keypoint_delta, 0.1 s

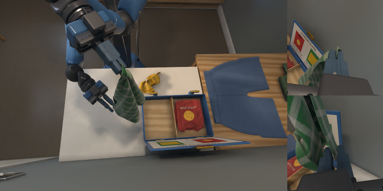R -88 617 146, 76 12 -64, -65 0 -76, 12. L -37 308 171, 63 31 -71, -69 -20 -70, 2. Base. Camera 947, 7 95 31, 100 -7 0

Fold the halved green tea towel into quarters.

R500499502496501496502501504 L500500500503501503497499497 B500500500
